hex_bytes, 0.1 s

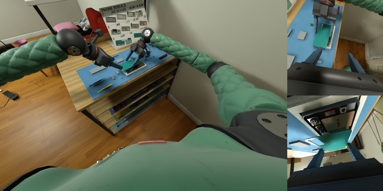R -97 442 582, -60 64 -48, 62 0 -78, 74. L -151 341 440, 52 74 42, 62 0 -78, 80. Base. Camera 505, 0 83 55, 100 0 0

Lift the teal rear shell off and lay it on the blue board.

76575C8C58008008005B67FB8237CE8008008004E9800800800
